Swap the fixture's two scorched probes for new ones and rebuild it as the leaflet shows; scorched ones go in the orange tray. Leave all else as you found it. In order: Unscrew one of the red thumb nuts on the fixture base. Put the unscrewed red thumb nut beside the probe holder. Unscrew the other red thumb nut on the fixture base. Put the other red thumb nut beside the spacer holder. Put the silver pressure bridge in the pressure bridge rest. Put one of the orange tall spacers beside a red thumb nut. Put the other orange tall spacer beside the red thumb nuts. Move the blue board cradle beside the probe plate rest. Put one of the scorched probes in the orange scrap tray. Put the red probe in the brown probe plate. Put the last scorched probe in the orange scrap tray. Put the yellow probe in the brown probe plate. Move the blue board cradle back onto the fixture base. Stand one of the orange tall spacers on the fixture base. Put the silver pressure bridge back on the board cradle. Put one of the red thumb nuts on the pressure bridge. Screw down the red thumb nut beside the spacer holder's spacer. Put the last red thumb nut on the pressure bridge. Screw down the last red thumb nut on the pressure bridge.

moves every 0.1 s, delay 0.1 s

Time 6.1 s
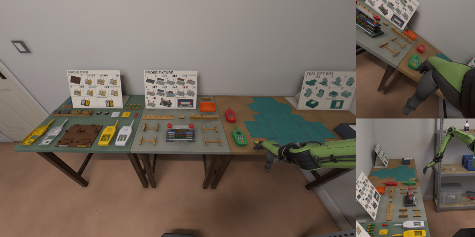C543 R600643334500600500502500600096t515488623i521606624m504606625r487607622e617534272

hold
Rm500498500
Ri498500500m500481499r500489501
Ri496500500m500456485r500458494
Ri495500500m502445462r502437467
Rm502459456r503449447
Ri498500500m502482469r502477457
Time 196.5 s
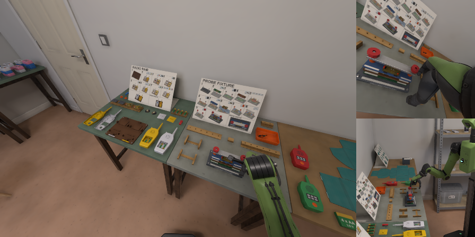C543 R575647324500600500558500582041t515508624i512585625m507543574r490540565e575633241

R499501532500497500500
R513501524500504500500i501505500
R523501508500510500500i500508500
R522500491500511500500i499508500
R511500478500509500500i498504500
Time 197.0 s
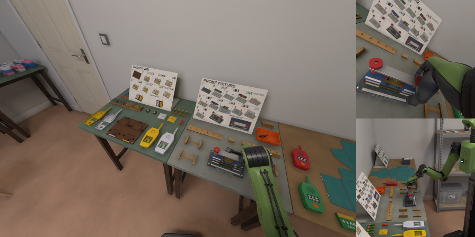C543 R579647332500600500561500579041t515508624i517585626m507543574r490540565e578631246

R498500473500503500500i498500500
R485500478500494500500i498495500
R477500492500489500500i499492500
R477499510500488500500i502491500
R486499525500491500500i503496500
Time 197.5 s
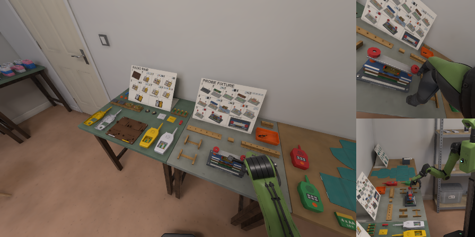C543 R575648324500600500557500582041t515508624i513584625m507543574r490540565e575633241

R501501530500497500500
R514502523500504500500i501506501
R523501508500510500500i500509501
R522500492500512500500i499509500
R512500478500509500500i498504499
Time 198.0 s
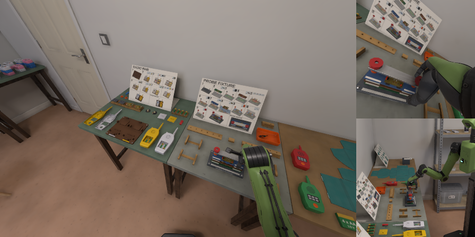C543 R579647332500600500561500579042t515508624i517586626m507543574r490540565e578631246

R498500473500502500500i498500500
R484499479500494500500i499497500
R477499493500489500500i500494501
R478500511500488500500i502493501
R486500525500491500500
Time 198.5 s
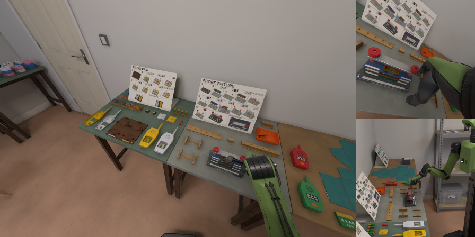C543 R575648324500600500557500582041t515508624i513584625m507543574r490540565e575633241

R501501530500498500500
R515501523500505500500i501506500
R524501509500510500500i500509499
R522500492500511500500i499509499
R511500478500509500500
